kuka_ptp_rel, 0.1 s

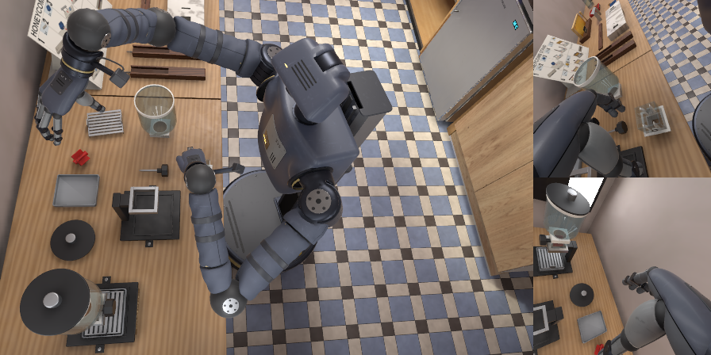R joints 109 19 -58 70 -101 97 -158, 586 -60 1256, 0 0 -100, 87 50 0, 96, tips 15 -12 123, 21 106 124, 4 106 125, -13 107 122, -28 104 102. L joints 67 29 -55 129 86 -84 2, 338 -1 988, 0 0 -100, 1 100 0, 80, tips 15 1 124, 24 -94 126, 6 -94 125, -10 -40 66, -21 -39 60. Torso joints 633. Base. Camera 424 447 2020, -25 -34 -91, -94 29 15

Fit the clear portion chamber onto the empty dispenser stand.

L: PTP_REL {A1 -0.92, A2 -2.35, A3 -1.96, A4 -1.63, A5 -0.58, A6 0.73, A7 -3.39}
L: GRIP(79.8)
